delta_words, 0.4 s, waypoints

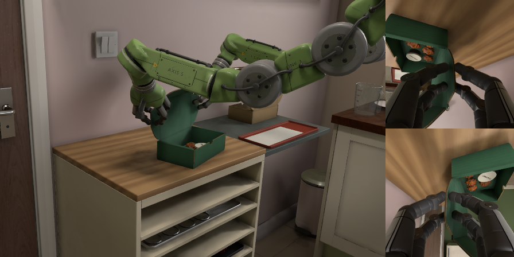R 27 317 1346, -50 75 -43, 67 2 -74, 1, tips 18 -11 145, 18 6 143, -18 9 145, -18 -6 144. L -97 313 1133, 12 75 65, -98 -2 21, 6, tips 19 13 146, 18 -9 145, -18 -10 146, -18 9 145. Base. Camera 1327, 1 29 96, 100 -5 0

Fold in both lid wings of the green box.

R up 1 away 1 tipaway 0 close 1t500518491i500479487m500473483r500523486 L open 1t500504501i500504501m500498501r500503501 B500500500
